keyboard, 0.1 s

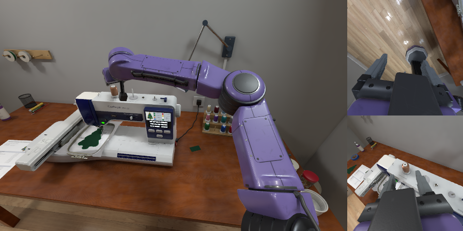R -246 241 594, -46 53 71, 84 0 54, 56. L -581 164 64, 0 100 0, 79 0 62, 94. Camera 674, 0 58 82, 100 0 0

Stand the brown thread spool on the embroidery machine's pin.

esc
